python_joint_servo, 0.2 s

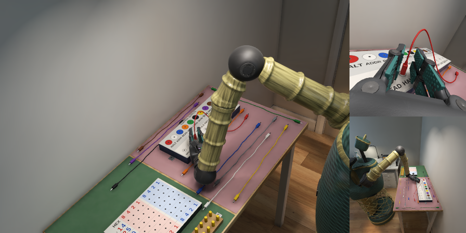R joints 126 -12 20 112 -102 -95 -16, 731 -170 81, 53 -85 -2, -85 -53 0, 22. Torso joints 520. Base. Camera 189 974 1270, 37 -67 -65, -90 -42 -9
arm.servo_j([2.207, -0.218, 0.352, 1.957, -1.775, -1.662, -0.271])
arm.gripper.move(0.022)
torso.move(0.520)
base.move(0.000, 0.000, 0.000)

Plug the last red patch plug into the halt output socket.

arm.servo_j([2.220, -0.222, 0.371, 1.960, -1.752, -1.666, -0.275])
